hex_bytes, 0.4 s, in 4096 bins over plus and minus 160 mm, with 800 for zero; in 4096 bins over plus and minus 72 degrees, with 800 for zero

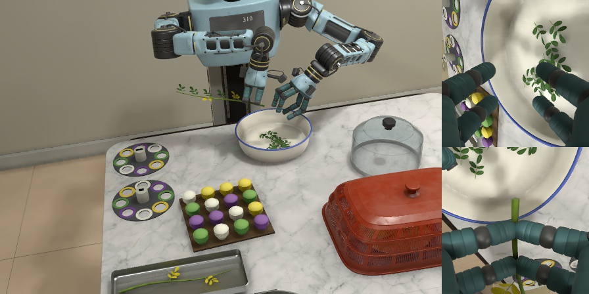R 21 865 1474, -21 98 -4, -19 -8 -98, 0, tips 19 -6 109, 19 6 109, -19 6 109, -19 -6 109. L 121 905 1502, -69 70 -19, 65 71 25, 36, tips 19 26 132, 19 -26 131, -19 -26 131, -19 26 131. Base. Camera 1786, -5 57 82, 100 9 0

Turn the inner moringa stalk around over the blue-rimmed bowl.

8799267FAA63845AD1FEE80080080080080080080080080080080080091B76877482191C873ACB800800800800800800800800800800800800800800800
